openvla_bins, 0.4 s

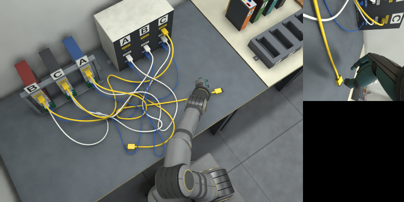R 236 -49 1175, 63 14 77, -25 -89 37, 18, tips 13 18 104, 13 60 106, 5 36 62. Base. Camera 1127, 0 -38 -92

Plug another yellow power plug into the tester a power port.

149 133 155 128 127 129 56 128 128 128 128 128 128 128 128 128 128 128 128
